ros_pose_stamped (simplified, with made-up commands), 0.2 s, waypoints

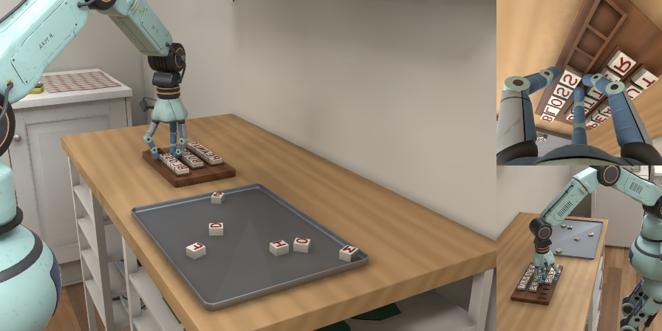R 463 383 925, -1 0 -100, 100 0 -1, 31, tips 0 -42 147, 13 7 148, -12 7 148. Base. Camera 1 -952 1377, 43 84 -33, 89 -46 -1
pose: {position: {x: 0.4629, y: 0.3830, z: 0.9252}, orientation: {x: -0.707, y: -0.707, z: 0.002, w: 0.003}}
gripper: {position: 0.0313}
thumb: {thumb_x: 0.0000, thumb_y: -0.0423, thumb_z: 0.1468}
index: {index_x: 0.0127, index_y: 0.0070, index_z: 0.1480}
middle: {middle_x: -0.0122, middle_y: 0.0071, middle_z: 0.1479}
base: {forward: 0.0000, left: 0.0000, turn_left: 0.000}

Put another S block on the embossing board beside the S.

pose: {position: {x: 0.4637, y: 0.3835, z: 0.9322}, orientation: {x: -0.707, y: -0.707, z: 0.002, w: 0.004}}
gripper: {position: 0.0310}
index: {index_x: 0.0127, index_y: 0.0061, index_z: 0.1480}
middle: {middle_x: -0.0122, middle_y: 0.0061, middle_z: 0.1479}
base: {forward: -0.0002, left: -0.0002, turn_left: 0.000}
